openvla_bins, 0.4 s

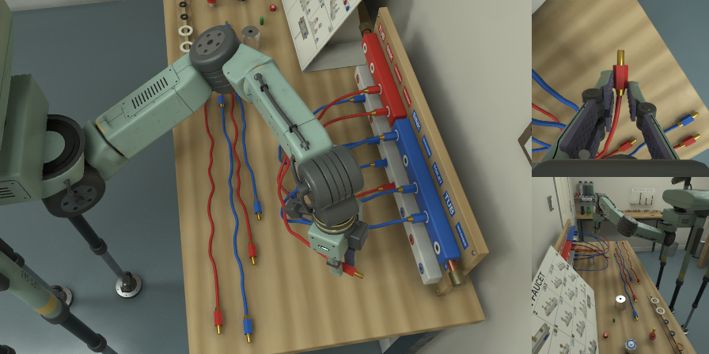R 128 146 850, 17 59 79, -49 74 -45, 15. Base. Camera 935, 0 -52 -86

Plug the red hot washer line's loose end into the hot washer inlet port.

167 110 108 143 85 48 0 128 128 128
